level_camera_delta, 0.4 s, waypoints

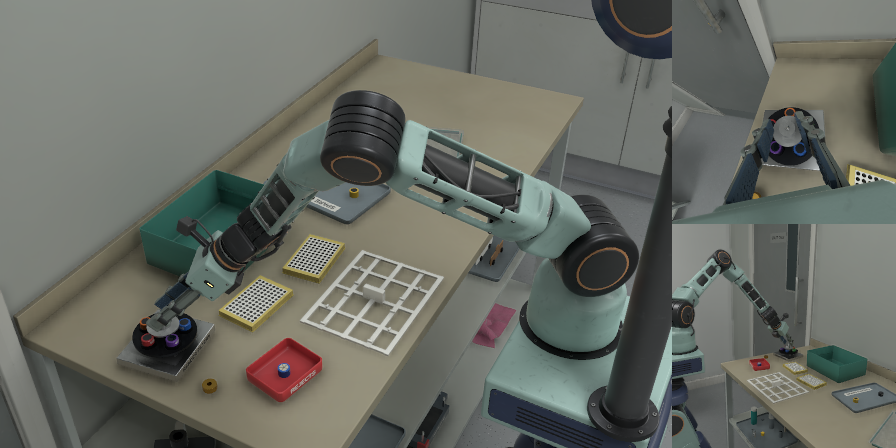R -328 939 1047, -70 71 7, 10 -1 100, 40. Base. Camera 1035, -1 59 81, 100 3 0

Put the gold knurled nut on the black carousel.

R510475490526467489499 B500500500
